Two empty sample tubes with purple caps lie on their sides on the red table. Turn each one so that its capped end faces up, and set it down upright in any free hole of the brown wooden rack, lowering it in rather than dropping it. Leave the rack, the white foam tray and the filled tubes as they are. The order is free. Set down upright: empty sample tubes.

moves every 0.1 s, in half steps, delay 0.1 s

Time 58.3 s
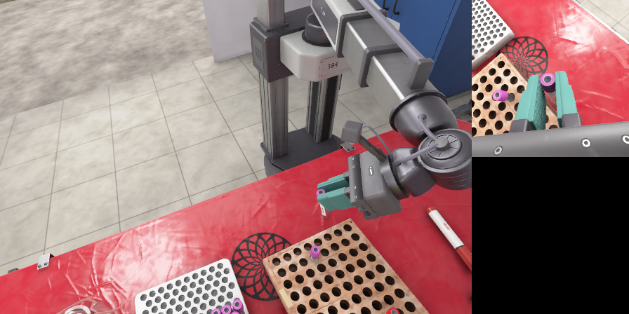C547 R530606318418554517521501598014e571579332

R548462426508496525500
R535472447505496517500
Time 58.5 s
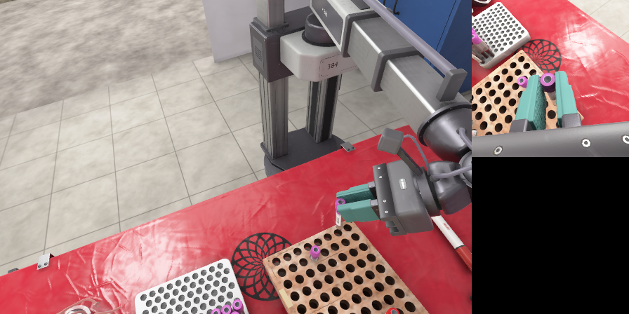C547 R536602310413546518520500598014e577579324

R520486471
hold
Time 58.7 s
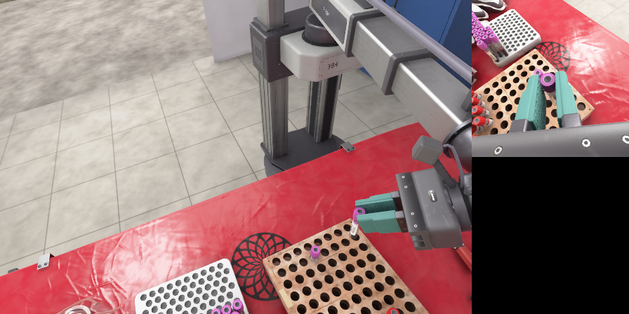C547 R539599305410541517519499598014e580579321

hold
R500500500500500500500
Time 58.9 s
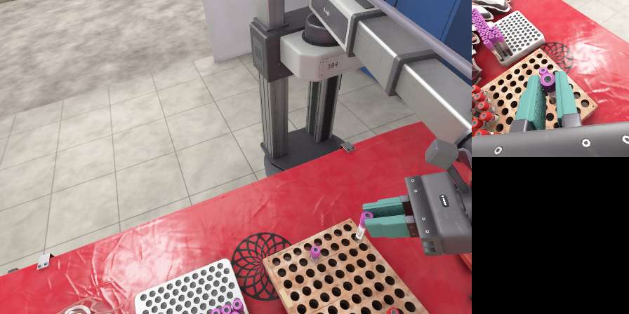C547 R539599304410540517518499598014e581579321

hold
R500504500
R500516500e500516500
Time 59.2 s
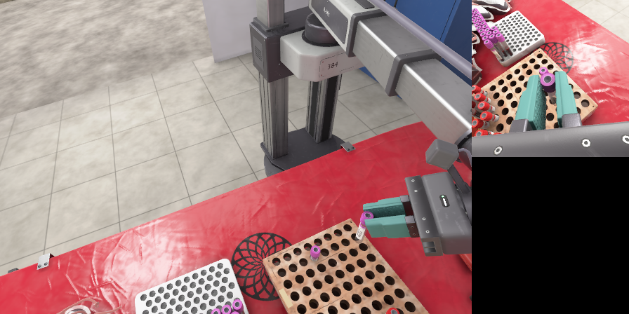C547 R539599304410540517518499598014e581580321

R500534500e500532500
R500550500e498546501
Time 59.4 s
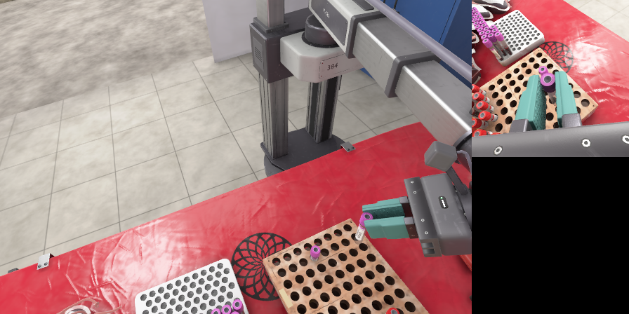C547 R539602304410540517518499598014e581582321

R500562500e498550501
R500562500e496552501
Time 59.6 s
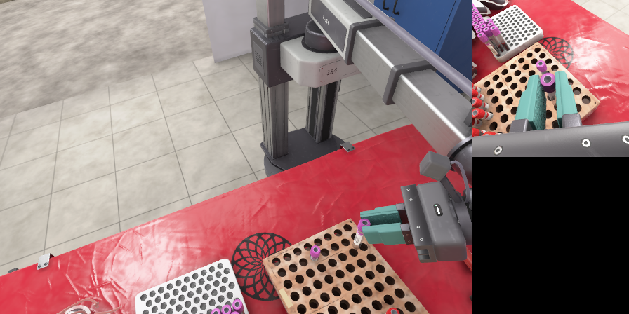C547 R539607304410541517518499598014e580587321

R500560500e498550501
R500558500e498550501
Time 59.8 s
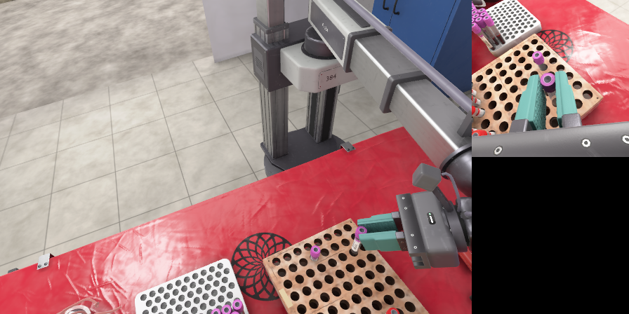C547 R539613304411542517518499598014e580592321

R500554500e500550500
R500542500e502548499
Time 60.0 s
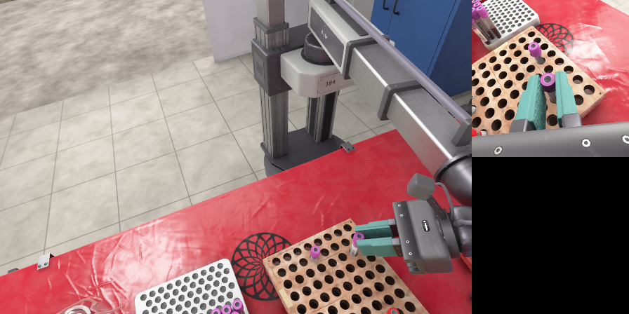C547 R539618304411542517518499598014e580597321

hold
hold
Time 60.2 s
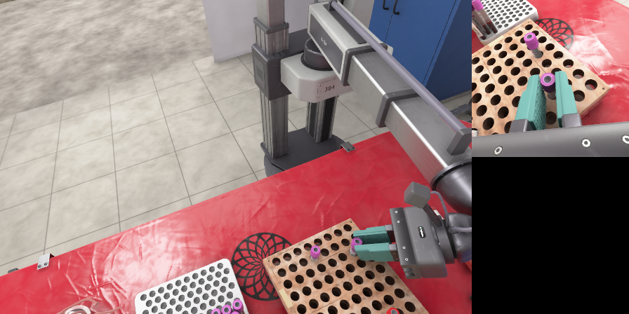C547 R539621304410540517518499598014e580601321

R500498500
hold
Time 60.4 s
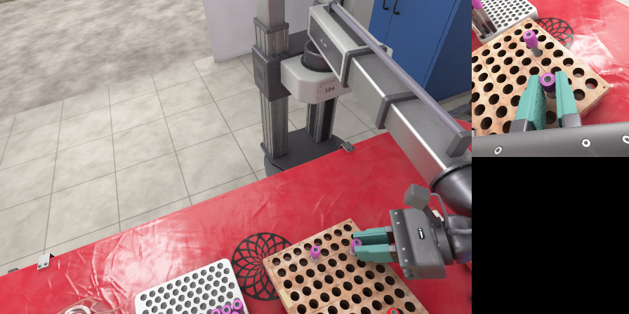C547 R539620304410540517518499598014e581601321

hold
R500500500500500500517
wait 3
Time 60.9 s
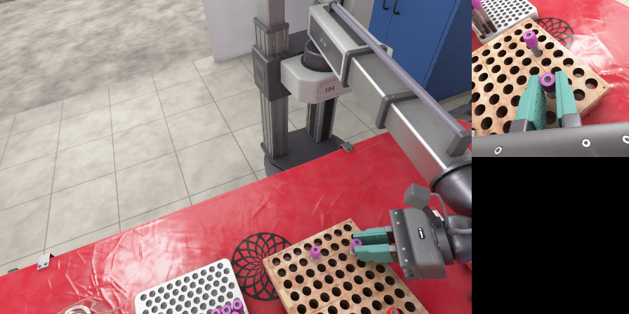C547 R539620304410540517518499598014e580601321

hold
hold
